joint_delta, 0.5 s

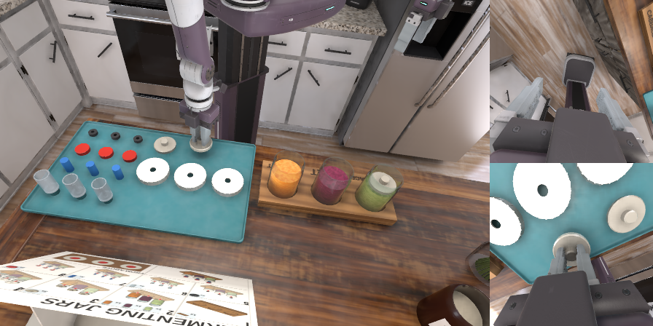R joints 64 41 46 104 1 -12 1, 169 -416 64, 0 -1 -100, -91 -41 0, 21. L joints -6 11 24 112 0 33 6, 384 151 300, 0 0 -100, 0 -100 0, 94. Torso joints 974. Base. Camera 664 -715 641, -46 45 -76, 63 77 8

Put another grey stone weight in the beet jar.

R293369458583514592546491 L500497508496500499500500 T501 B500500500
